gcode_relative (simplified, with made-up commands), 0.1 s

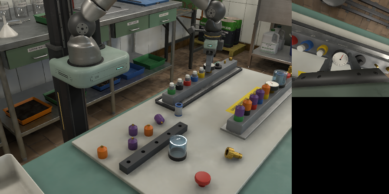R 524 266 83, 0 0 -100, -40 92 0, 46. Camera 1079 -722 542, -59 65 -48, 74 68 0

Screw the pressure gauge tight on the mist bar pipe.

G91 G1 X0.0 Y0.0 Z0.0 A0.0 B0.0 C0.0 S36.3
